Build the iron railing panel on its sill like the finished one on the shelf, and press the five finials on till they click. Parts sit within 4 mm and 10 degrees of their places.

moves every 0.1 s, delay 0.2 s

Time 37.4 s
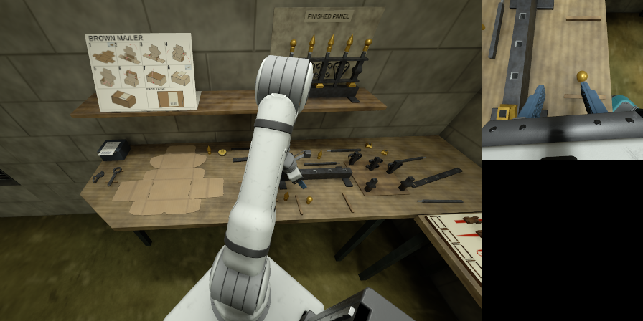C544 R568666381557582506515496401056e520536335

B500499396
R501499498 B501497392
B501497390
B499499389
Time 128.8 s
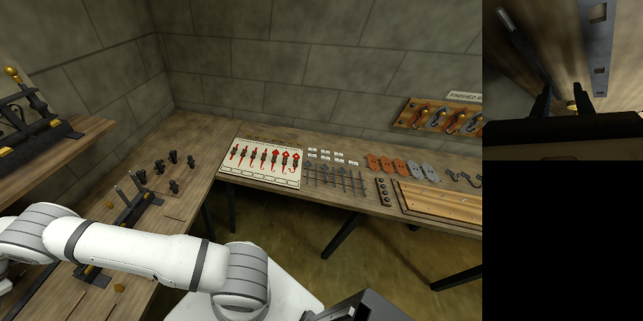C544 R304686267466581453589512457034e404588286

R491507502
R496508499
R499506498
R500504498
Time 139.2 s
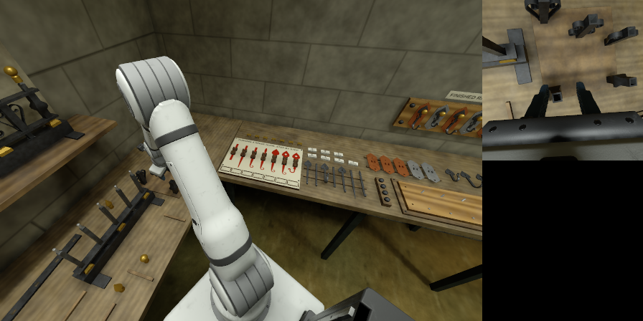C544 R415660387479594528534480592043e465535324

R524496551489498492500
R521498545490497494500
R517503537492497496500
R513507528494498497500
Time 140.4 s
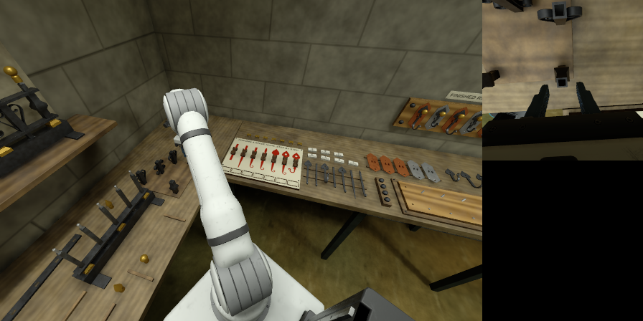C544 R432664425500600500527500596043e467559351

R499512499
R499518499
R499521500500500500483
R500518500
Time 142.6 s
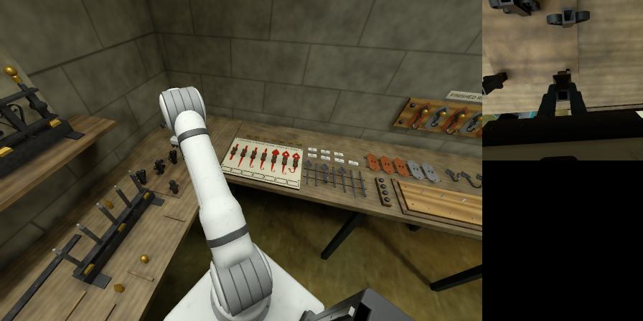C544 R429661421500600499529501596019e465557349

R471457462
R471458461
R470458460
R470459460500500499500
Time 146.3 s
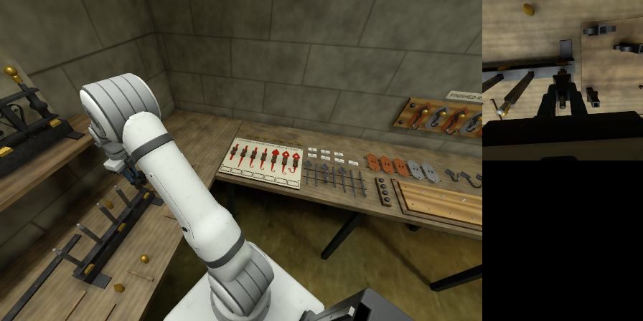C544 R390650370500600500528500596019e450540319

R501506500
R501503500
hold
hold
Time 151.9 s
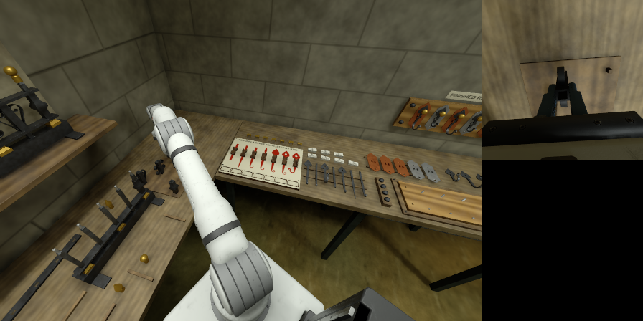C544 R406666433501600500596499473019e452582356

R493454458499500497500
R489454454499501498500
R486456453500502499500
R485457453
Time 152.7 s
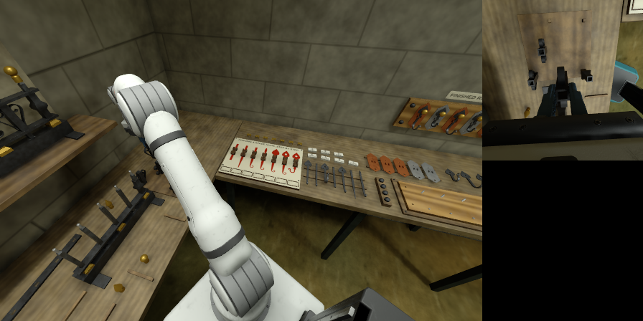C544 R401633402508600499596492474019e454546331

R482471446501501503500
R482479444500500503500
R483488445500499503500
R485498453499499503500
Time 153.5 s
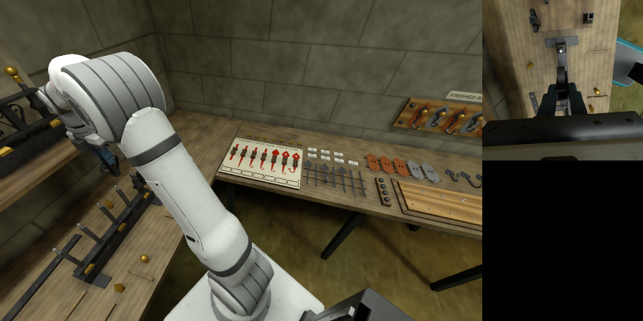C544 R386614357501600501596500472019e459528305

hold
R500499500
hold
hold
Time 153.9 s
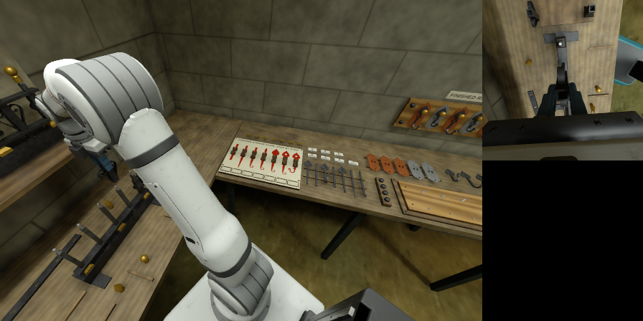C544 R386617354500600501596500472019e459528304

R500501497
R499502494
R498503492
R498504493
R499506496
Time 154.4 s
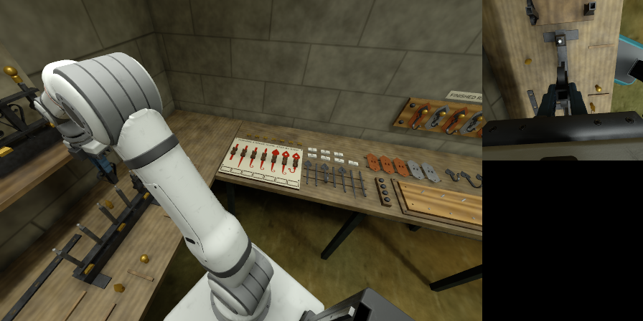C544 R385618353500600501596500472019e459528304

R500507499
R500507500
R501508500
R501510500
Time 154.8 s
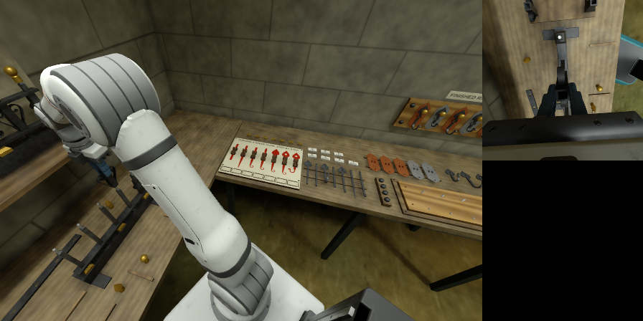C544 R385621351500600501596500472019e458528303

R500513500
R500515500
R500515499
R500517500
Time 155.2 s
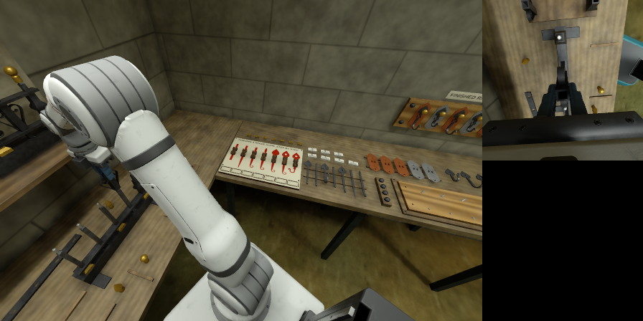C544 R385625351500600501596500472019e457529304

R500521500
R500525500
R500526500
R501526499
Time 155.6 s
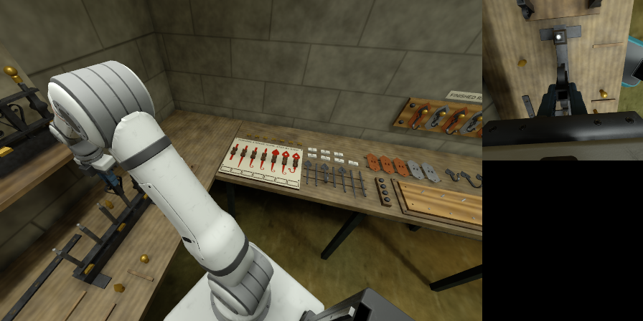C544 R385635351501600501596500472019e454531306

R501525499
R500523500
R500522500
R500519500
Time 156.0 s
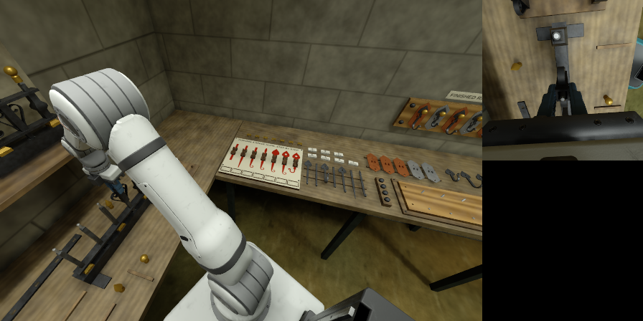C544 R385646351500600501596500472019e450534308

R500515500
R500510500
R500506500
R500503500
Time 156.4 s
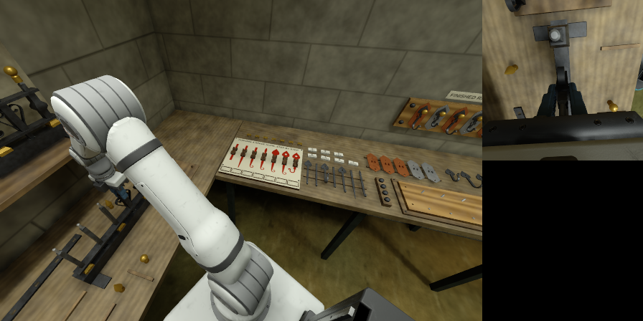C544 R385654351501600501596500472019e447537311

hold
hold
R500500500500500500512
hold
hold
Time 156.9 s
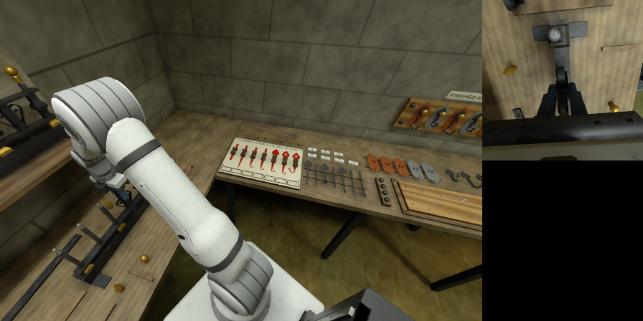C544 R385655351501600501596500472019e446538311

hold
R501496499
R501490500
R500479500
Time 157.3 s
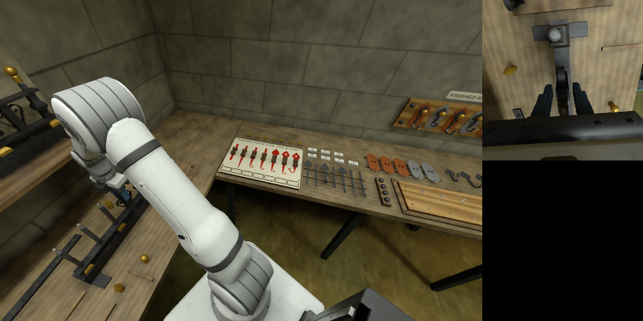C544 R385655351501600501596500472031e446538311

R500466500
R500459500
R502460500
R504468509500500500512
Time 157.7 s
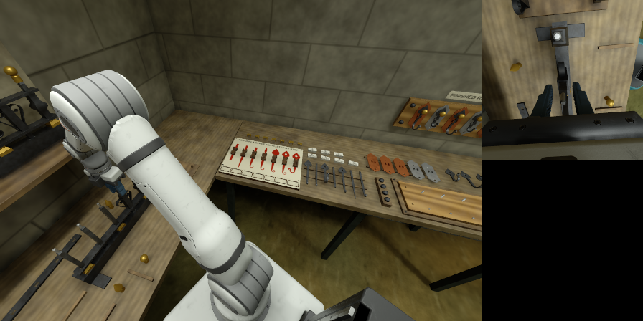C544 R385644351500600501596500472031e450535309

R507478523500499498500
R511488540499499497500
R514497553499499497500
R514507560499500497500
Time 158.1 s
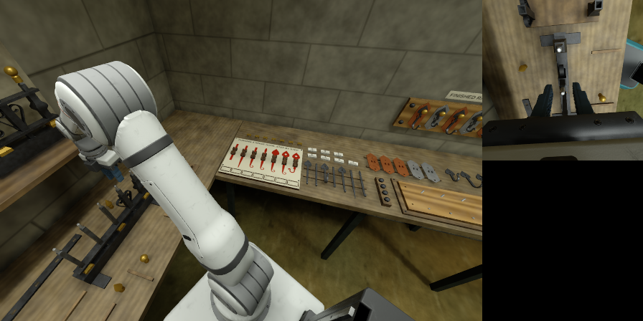C544 R387632358502600501596498473031e454531308

R511517561
R506526560500500500500
R504532558500500501500
R503535556500500502500
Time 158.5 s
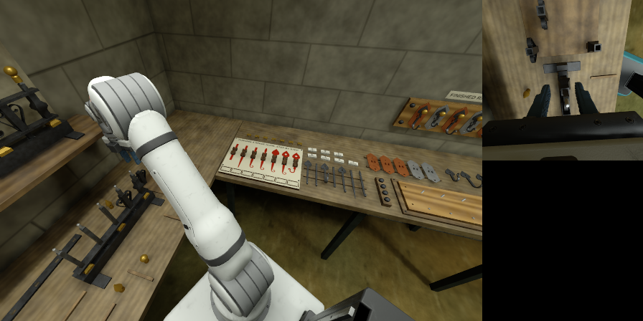C544 R392636383505600499596495473043e452540322

R502538554501500503500
R501538548502500503500
R501535537
R500529523501500502500
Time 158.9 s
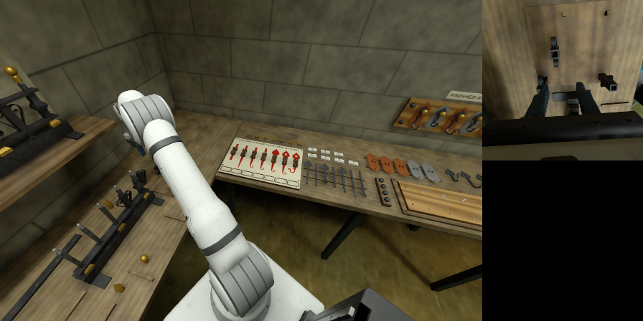C544 R393652407502600498596498473043e448558339

R499521511
R499512503
R499505499501500500500
R500501499
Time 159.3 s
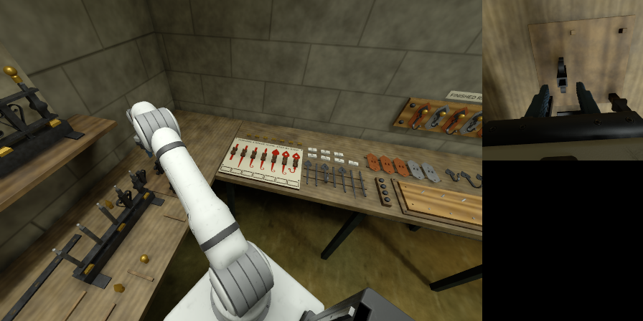C544 R393662416500600499596500473043e447570347

hold
hold
R500506500
R499512499500501500500
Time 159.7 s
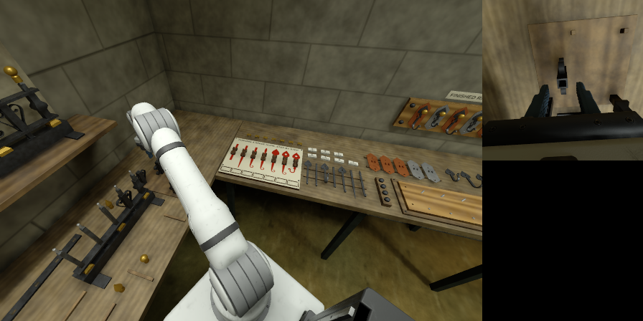C544 R393664416500600500596500473043e446571347

R499519499
R500521500500500500483
R501518500
R500511500
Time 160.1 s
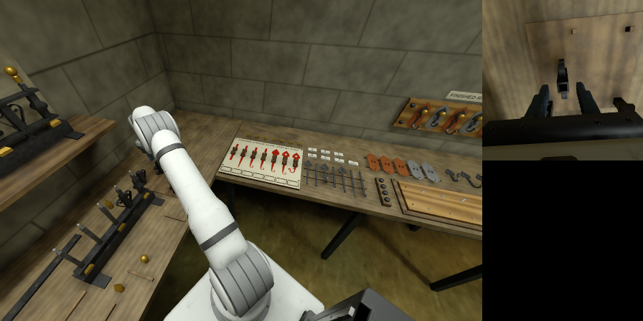C544 R393670415500600500596500472043e446573348

R500505499
hold
R500500500
R500500500500500500474
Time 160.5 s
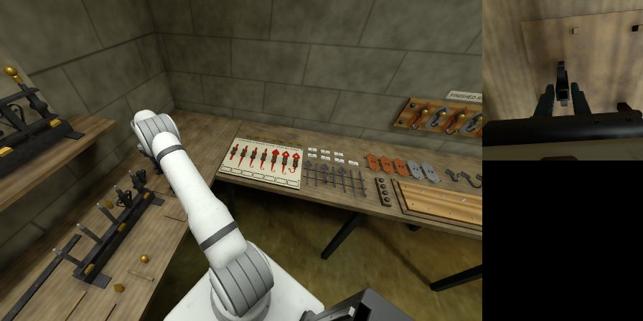C544 R393674415500600500596500472026e445576349

hold
hold
hold
hold
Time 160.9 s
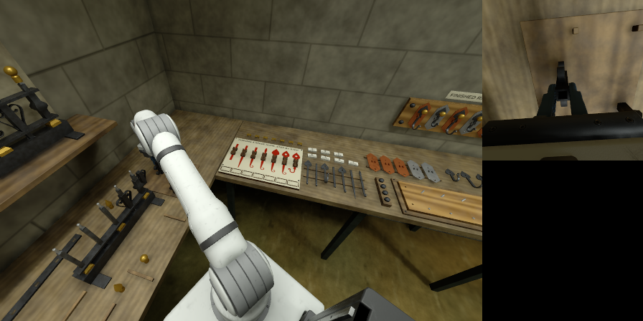C544 R393674415500600500596500472019e445576349

hold
R500494500
R500487499
R500477497
R499470493
R496465484
R494462473
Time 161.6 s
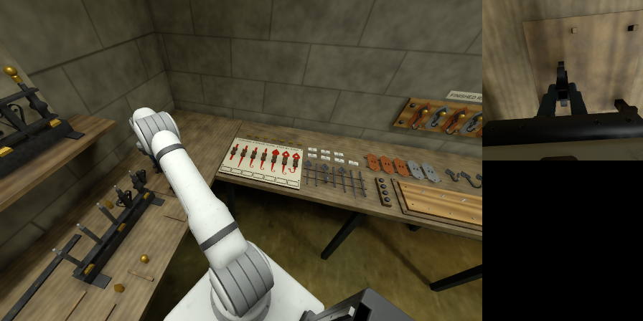C544 R393671415500600500596500472019e446573347

R490459464500500501500
R487456458501501503500
R485457455501501503500
R484458453501501503500
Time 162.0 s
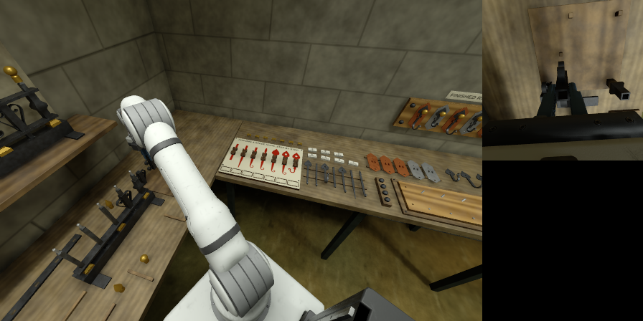C544 R390654404499600500596501472019e447559339

R484459453501501504500
R485459452502500504500
R487461450
R489463448501499501500
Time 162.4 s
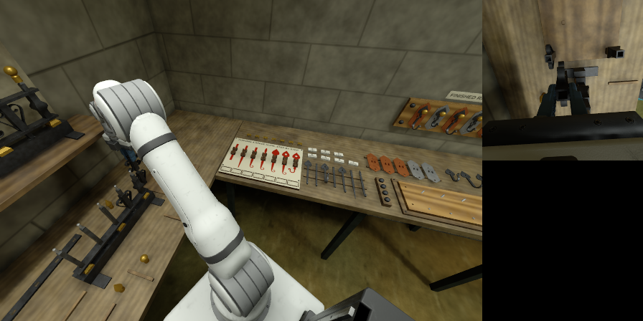C544 R384636385494600502595506471019e450543324

R493467447
R498470444499500499500
R504477443498500497500
R507485444498499495500
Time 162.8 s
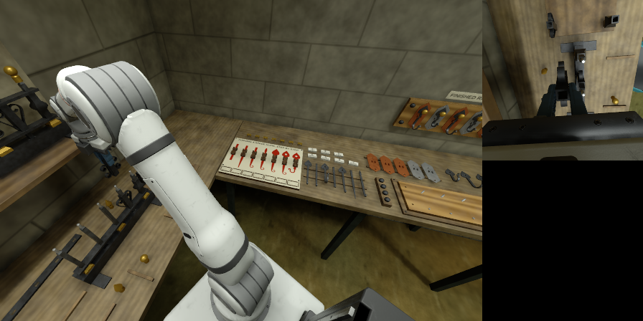C544 R379620362492600505596509472019e456531308

R508494453497499495500
R507502464497500496500
R505508480
R502509491499500499500
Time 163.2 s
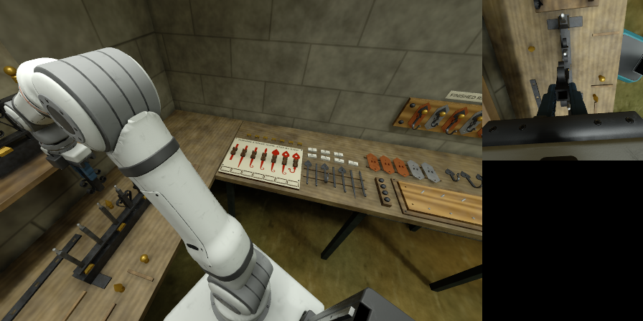C544 R381613340498600502596503472019e461525297

R501506498500500499500
hold
hold
hold
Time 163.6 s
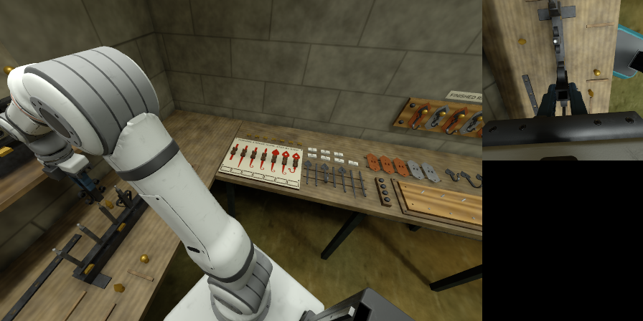C544 R383616334500600500596500472019e461524295

R497500499
R493502497
R492504497499500500500
R493505497
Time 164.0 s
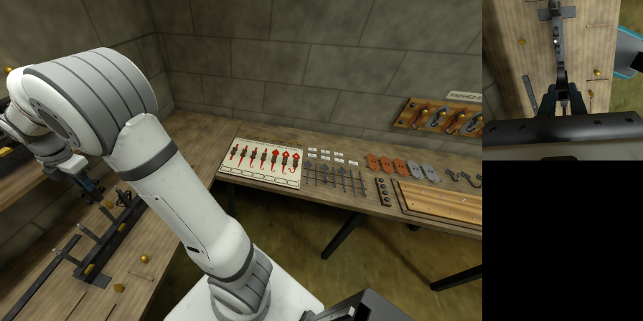C544 R382617334500600501596500472019e461524295

R496506498
R498507499
R500507500
R500508500
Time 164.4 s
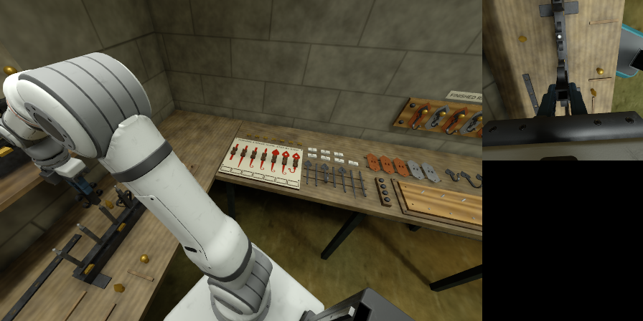C544 R380619332500600500596500472019e458526295

R500510500
R500513500
R501514500
R501515500
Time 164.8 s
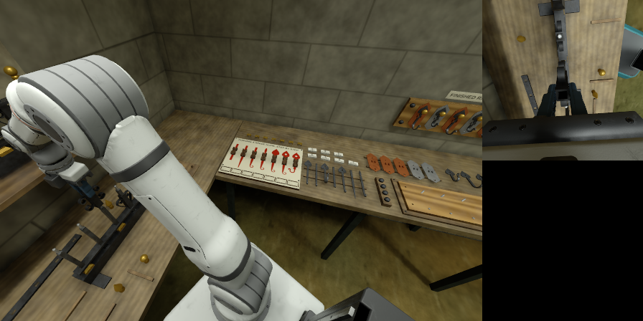C544 R379624332500600500596500472019e457527296

R500518499
R500522499
R500524500
R501525500
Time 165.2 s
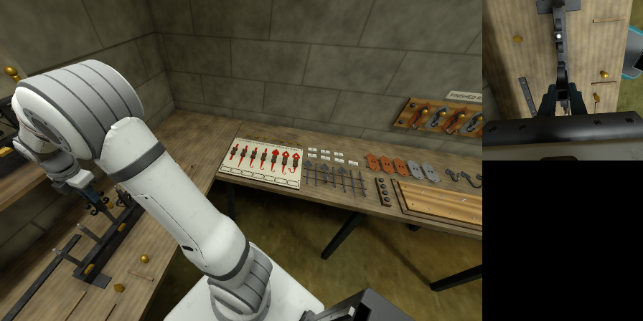C544 R379632332500600500596500472019e454528297

R501525500
R501526500
R500524500
R500522499
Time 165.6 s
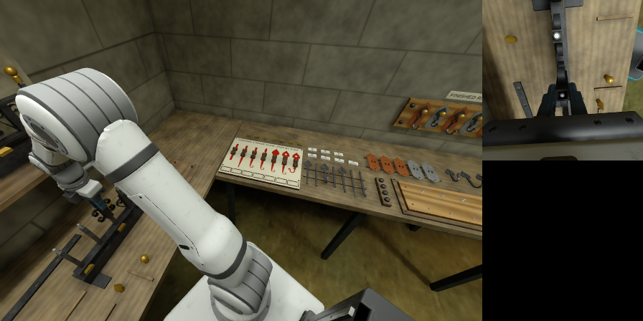C544 R380643332500600500596500472019e450531299

R500518499
R501515500
R500510500
R500506500
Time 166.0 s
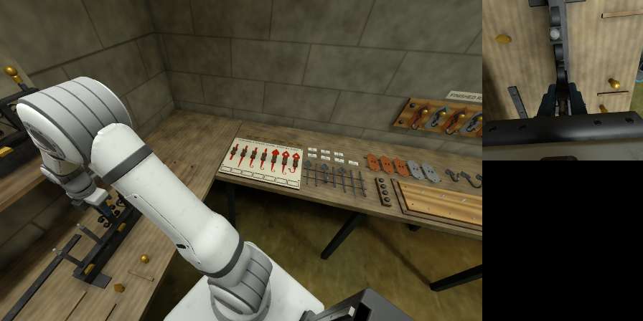C544 R380653332500600500596500472019e446535301

hold
R501500500
hold
hold
R500501500500500500512
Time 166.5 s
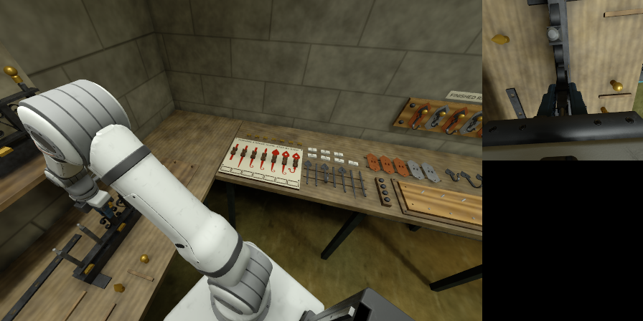C544 R380655332500600500596500472019e444536302

hold
hold
hold
R500496500
R500491500
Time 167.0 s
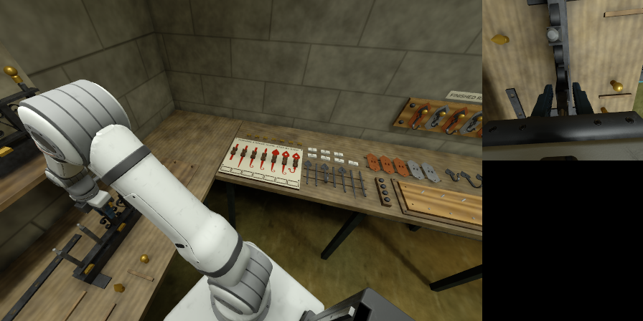C544 R380656332500600500596500472031e444536302

R500481500
R501469500
R501461500
R501460499
